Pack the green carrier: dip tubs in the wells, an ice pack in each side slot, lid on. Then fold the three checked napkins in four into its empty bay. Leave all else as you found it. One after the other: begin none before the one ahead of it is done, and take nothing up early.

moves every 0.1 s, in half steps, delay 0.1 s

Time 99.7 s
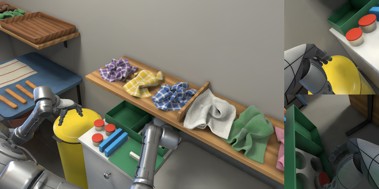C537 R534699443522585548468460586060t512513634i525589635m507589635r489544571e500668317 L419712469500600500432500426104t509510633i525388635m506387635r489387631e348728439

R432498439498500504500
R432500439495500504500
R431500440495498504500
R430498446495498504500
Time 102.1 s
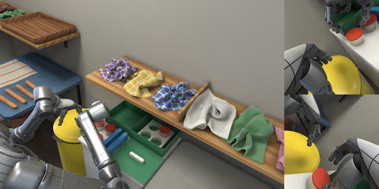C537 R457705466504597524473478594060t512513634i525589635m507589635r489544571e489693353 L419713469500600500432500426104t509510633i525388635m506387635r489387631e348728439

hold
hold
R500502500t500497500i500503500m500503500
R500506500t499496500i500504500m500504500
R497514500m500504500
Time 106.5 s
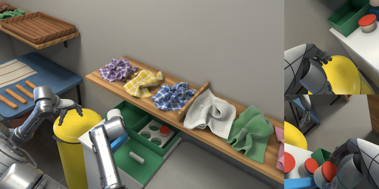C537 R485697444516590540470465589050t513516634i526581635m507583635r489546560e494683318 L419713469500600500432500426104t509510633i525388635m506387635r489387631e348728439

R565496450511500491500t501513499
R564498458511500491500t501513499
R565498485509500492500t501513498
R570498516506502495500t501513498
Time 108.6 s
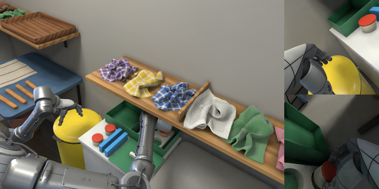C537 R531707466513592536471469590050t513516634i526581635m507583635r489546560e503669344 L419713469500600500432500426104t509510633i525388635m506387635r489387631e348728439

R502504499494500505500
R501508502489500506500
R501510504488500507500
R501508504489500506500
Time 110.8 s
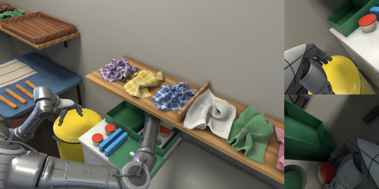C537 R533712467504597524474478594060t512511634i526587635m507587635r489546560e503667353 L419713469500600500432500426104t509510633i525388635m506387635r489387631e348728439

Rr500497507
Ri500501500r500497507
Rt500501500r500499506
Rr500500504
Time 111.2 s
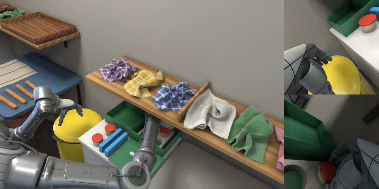C537 R533712467504597524474478594060t512512634i526588635m507588635r489543568e503667353 L419713469500600500432500426104t509510633i525388635m506387635r489387631e348728439

Rr500501503
R497496500
R496488498503500497500r500500501
R493480495508500494500
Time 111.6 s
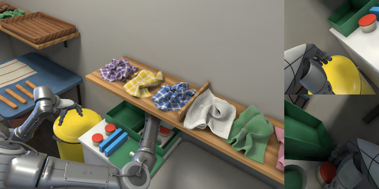C537 R533711467506597526473477594060t512512634i526588635m507588635r489544571e503667352 L419713469500600500432500426104t509510633i525388635m506387635r489387631e348728439

R494472492517500489500
R491466489523500484500
R484464477524500483500
R472466466523500484500
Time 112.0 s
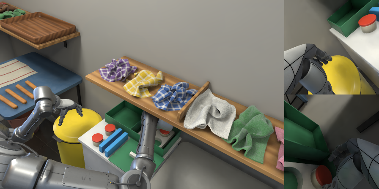C537 R531704465515591538471467590060t512512634i526588635m507588635r489543571e503669342 L419713469500600500432500426104t509510633i525388635m506387635r489387631e348728439

R459470450520500486500
R449476441517500489500
R442484439
R438492443
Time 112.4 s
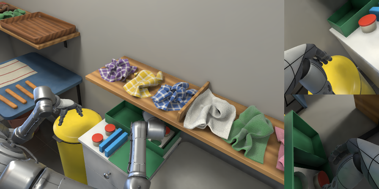C537 R522699454522585548468460586060t512512634i526588635m507588635r489543571e500672324 L419713469500600500432500426104t509510633i525388635m506387635r489387631e348728439

R437498445498498501500
R437498445497498503500
R437498445495500504500
R436498447495500504500
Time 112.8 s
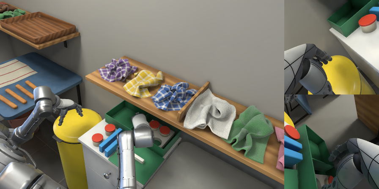C537 R510699443521586547468461586060t512512634i526588635m507588635r489543571e497673312 L419713469500600500432500426104t509510633i525388635m506387635r489387631e348728439

R432500452495500504500
R427500461494504505500
R422502481491510508500
R419502502489516512500
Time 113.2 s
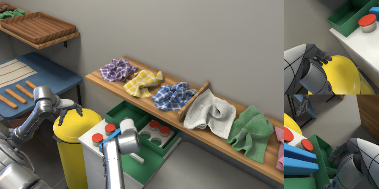C537 R495699434520588542473463589060t512512634i526588635m507588635r489543571e492678305 L419712469500600500432500426104t509510633i525388635m506387635r489387631e348728439

R416500512489518512500
R416500514489518512500
R418498513489518512500
R420498513489518512500
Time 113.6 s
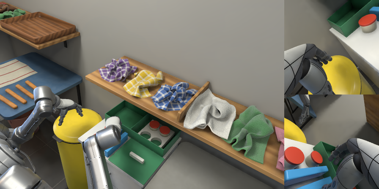C537 R478700437516593533489469594060t512513634i526588635m507588635r489543571e488691316 L419713469500600500432500426104t509510633i525388635m506387635r489387631e348728439

R435498509491514508500
R452498508492510506500
R459498507494508505500e483532545
R461498509495508504500e423594573
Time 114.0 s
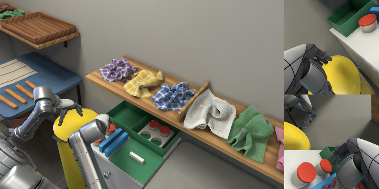C537 R466700439514596526500474597060t512513634i526588635m507588635r489543571e485698327 L419712469500600500432500426104t509510633i525388635m506387635r489387631e348728439

R463506505494508505500e387618580
R461518503494508505500e410582558
R470522504494506502500
R486522501
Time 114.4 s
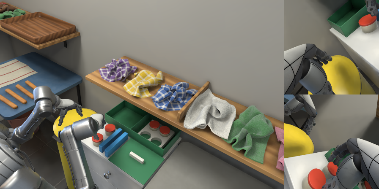C537 R459703439512597522505477597060t512513634i526588635m507588635r489543571e468715339 L419713469500600500432500426104t509510633i525388635m506387635r489387631e348728439

R497516500500502500500
R499508498
hold
hold
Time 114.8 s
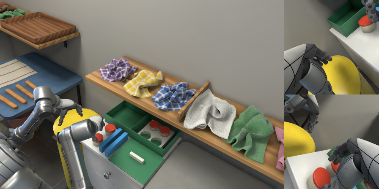C537 R459705439512597522506477597060t512513634i526588635m507588635r489543571e466716338 L419713469500600500432500426104t509510633i525388635m506387635r489387631e348728439

hold
R499502498500502500500t500498500i500503500m500503500
R497506500500504500500
R498514501500510500500
R498522501500514500500t500499500
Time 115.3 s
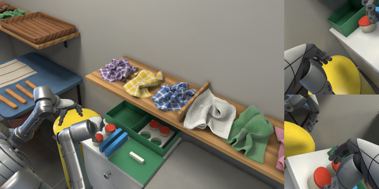C537 R459707439513597521509478597064t512511634i526591635m507591635r489543571e464718338 L419713469500600500432500426104t509510633i525388635m506387635r489387631e348728439

R497524500500516500500
R496524498499518498500
R497524500499516498500
R496520501502512499500
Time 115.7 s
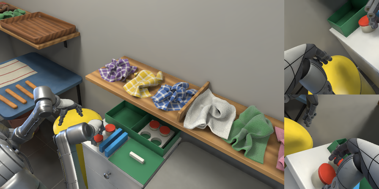C537 R459712439515597519521478595064t512511634i526591635m507591635r489543571e458721337 L419713469500600500432500426104t509510633i525388635m506387635r489387631e348728439

R497512500500510500500
R497506500500506500500
R498502501
hold
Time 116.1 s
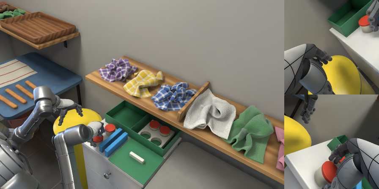C537 R459715440516597519525478594064t512511634i526591635m507591635r489543571e455723337 L419713469500600500432500426104t509510633i525388635m506387635r489387631e348728439

R499498498
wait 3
Rt501503500i500496500m500497500
Rt501505500i500495500m500495500
Ri500495500m500495500
Rt501504500i500495500m500495500
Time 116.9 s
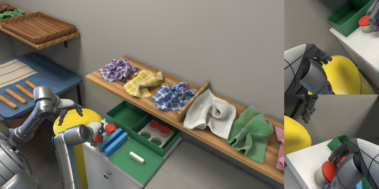C537 R459715439516597519525478594057t513514634i526587635m507588635r489543571e455723337 L419713469500600500432500426104t509510633i525388635m506387635r489387631e348728439

Rt501504500i500495500m500495500
Rt500499500i500495500m499500500
Rt500502500i499500500m500499500
Rt500507499i499499500m500497499r500500499
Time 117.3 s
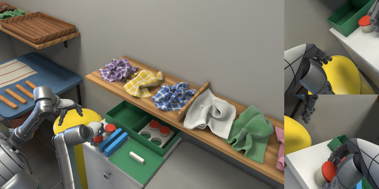C537 R459715439516597519525478594054t513514634i526583635m507585635r489543571e455723337 L419713469500600500432500426104t509510633i525388635m506387635r489387631e348728439

Rt501512499i499497500m500495499r500500497
Rt501512499i500495500m500494499r500500497
Rt501512499i500493499m500493499r500500497
Rt500511499m500492499r500500497
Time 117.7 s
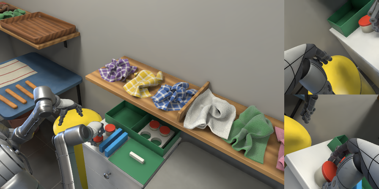C537 R459715439516597519525478594051t513517634i526583636m507585635r489543568e455723337 L419713469500600500432500426104t509510633i525388635m506387635r489387631e348728439

Rt500512499r500500497
Rt500512498r500500497
Rt500512498m500494498r500501497
R499494498t500512498r500501497
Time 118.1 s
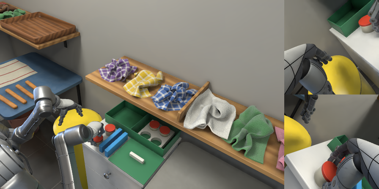C537 R459715439516597519525478594050t513517634i526582635m507583636r489544565e455723337 L419713469500600500432500426104t509510633i525388635m506387635r489387631e348728439

R499482498t500512498r500501497
R497460500t500513498r500501498
R498434501t500513498
R507426496502498499500t500513498r500502499e529480548
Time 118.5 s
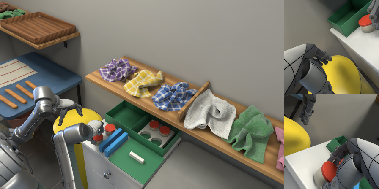C537 R459709439516597519525478594050t513517634i526582635m507583635r489545561e459721342 L419713469500600500432500426104t509510633i525388635m506387635r489387631e348728439

R525432493502494496500t500512498m500494499e468510559
R546454483505488493500t500512498e418534551
R562480478506482492500t500512498e450524505
R574494473508478488500t500512499e509502454
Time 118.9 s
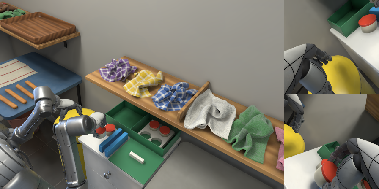C537 R466697437517596523518474595050t513517634i526582635m507583635r489547560e451724350 L419713469500600500432500426104t509510633i525388635m506387635r489387631e348728439

R581498473508476488500t500512499e538488433
R581496473508478488500t500513499
R578496472508478488500t500513499
R578496472508478488500t500513498
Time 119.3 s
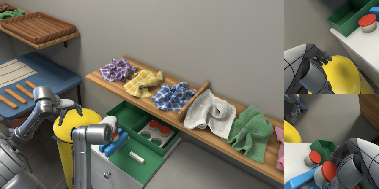C537 R483697432520593531500468595050t513517634i526582635m507583635r489547560e459721335 L419713469500600500432500426104t509510633i525388635m506387635r489387631e348728439

R578496472510478490500t500513498
R579496474510478490500t500513498e532472451
R579496474510478490500t500512498e531472459
R578494478510478490500t500512498e533470468
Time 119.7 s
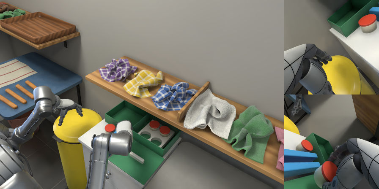C537 R500696427521589541481463591050t513517634i526582635m507583635r489547560e467714324 L419712469500600500432500426104t509510633i525388635m506387635r489387631e348728439

R575494488510480490500t500512499
R573496507508486491500t500513499
R568498530506494492500t500513499
R565498545506500495500t500513498
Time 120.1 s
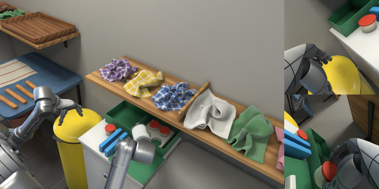C537 R519696428522584549467459585050t513517634i526582635m507583635r489547560e474708324 L419713469500600500432500426104t509510633i525388635m506387635r489387631e348728439

R563498552505502496500t500513498
R555506548t500513498
R547518542494500502500t500512498e525482552
R531530529488502507500t500512498
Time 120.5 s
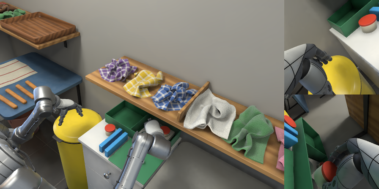C537 R530697437522583551467458584050t513517634i526582635m507583635r489547560e480704334 L419713469500600500432500426104t509510633i525388635m506387635r489387631e348728439

R513536515482502510500t500513498
R498532504482500510500t500513498
R494520499488500507500t500513499
R496512498494500505500t500512499
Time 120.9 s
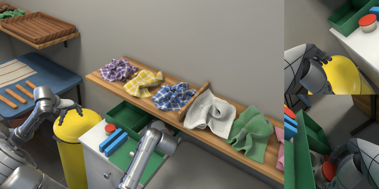C537 R533705439516590541470465589050t513517634i526582635m507583635r489547560e483702338 L419713469500600500432500426104t509510633i525388635m506387635r489387631e348728439

Rt500513498
Rt500513498
Rt500513498
Rt500512498
Rt500512498
R498498501498500501500t500513498
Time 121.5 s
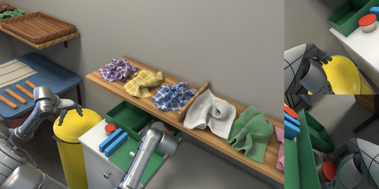C537 R533706439515591539470466589050t513517634i526582635m507583635r489547560e483702338 L419713469500600500432500426104t509510633i525388635m506387635r489387631e348728439

R500502503494500502500t500513498
R501504504491500505500t500513499
R501504504489500506500t500512499
R501506504491500508500t500513498
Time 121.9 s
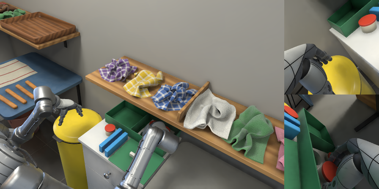C537 R533707440512593535471469591050t513517634i526582635m507583635r489547560e485700340 L419713469500600500432500426104t509510633i525388635m506387635r489387631e348728439

R501508504491502508500t500513498
R499508506489500506500t500513498
R500508503489500506500t500512498m499494499
R500508503492500506500t500512498
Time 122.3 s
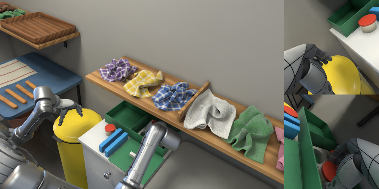C537 R534710440507596528473475593050t513517634i526582635m507583635r489547560e487697343 L419713469500600500432500426104t509510633i525388635m506387635r489387631e348728439

R500508503495500504500t500512498
R498504501496500501500t500513499
R498500501t500513499
Rt500512499
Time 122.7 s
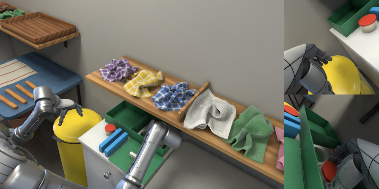C537 R534712441504597524474478594050t513517634i526582635m506583635r489547560e488696344 L419713469500600500432500426104t509510633i525388635m506387635r489387631e348728439

Rt500512498
Rt500513498
Rt500513498
Rt500506500i500498500m500497500
Rt500500501i500499500m500499500
Rt500499500i500501500m500501500
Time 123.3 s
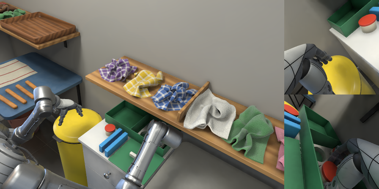C537 R534712441505597524474478594051t513516634i526582635m506584636r489547560e488696344 L419713469500600500432500426104t509510633i525388635m506387635r489387631e348728439

hold
Rt500500499i500501500m500501500
Rt500499500i500501500m500501500
Rt499497500i500504500m500504500
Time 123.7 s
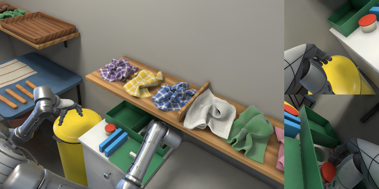C537 R534712441505597524474478594054t513514634i526584635m506585636r489547560e488696344 L419713469500600500432500426104t509510633i525388635m506387635r489387631e348728439

Ri500503500
Rt500499500i500503500r500498503
Rt500501500r500497507
Rr500497507
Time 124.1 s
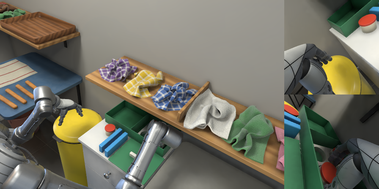C537 R534712441505597524474478594059t512513634i526587635m506588636r489544565e488696344 L419713469500600500432500426104t509510633i525388635m506387635r489387631e348728439

Ri499501500r500499506
Rr500500504
Rr500500503
hold
Lm500501500
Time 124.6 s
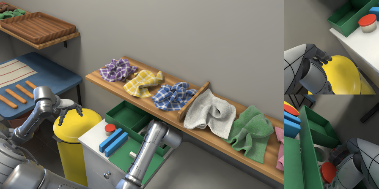C537 R534712441505597524474478594059t512513634i525588635m506588636r489543571e488696344 L419713469500600500432500426104t509510633i525388635m506387635r489387631e348728439

Li497500500m499516499r500509501
Li494500500m498543486r499540495
Li493500500m500557462r500566467
Li495500500m502544450r500554446
Lm502519463r502524453
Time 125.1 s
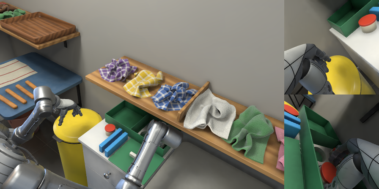C537 R534712441505597524474478594059t512513634i525588635m506588636r489543571e488696344 L419713469500600500432500426078t509510633i518388634m505443608r488446611e348728439

Li499500500r501503474
Lm500501495
Lr500500496
hold
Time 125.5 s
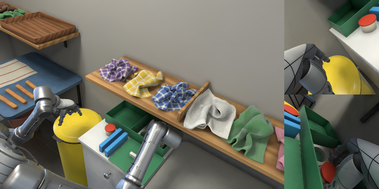C537 R534712441505597524474478594059t512513634i525588635m506588636r489543571e488696344 L419713469500600500432500426073t509510633i517388634m507453581r489457572e348728439

R496492498502500499500 L500494500502502499500t501495501i500503501
R495482497506500498500 L504486499502504499500t501491501i499507501
R493472495512500493500 L513472497502510496500t502489501i500509501e525492505
R495466494520500486500 L523456494505518493500t502490500i500510500e546488490
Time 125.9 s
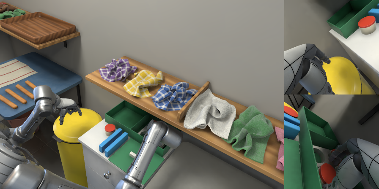C537 R534709440507596528473474593059t512513634i525588635m506588636r489543571e487697342 L421710469501600501430501429060t510501634i516396636m507453580r489457572e351727439

R492460491522500482500 L532450492505522493500t501491500i500509500e552484494
R489454486524500483500 L541454490505520493500t502491500i500510500e540480527
R480458475520500486500 L548468489506520495500t500497500i500504500e518478560
R464470459512500493500 L554482490506522495500t501483499i501517500m500500497r500500497e504478574
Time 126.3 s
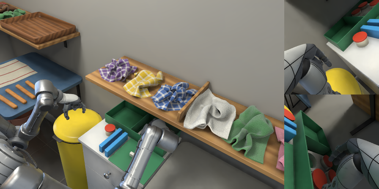C537 R532700438518588543469463588059t512513634i525588635m506588636r489543571e483702335 L430701467505600505420507441044t512491634i516407636m507453580r489457572e359723444

R457482447505500496500 L560492487505522493500t500500499i500501500m500499500r500500499e497476575
R455490441 L560498485503520495500t500498500i500503500m500500501e498472574
R455494441499498498500 L561500483503520495500t499506500i499494499r500500502e501468574
R457494445496494495500 L561500486503520495500r500500501e504462574
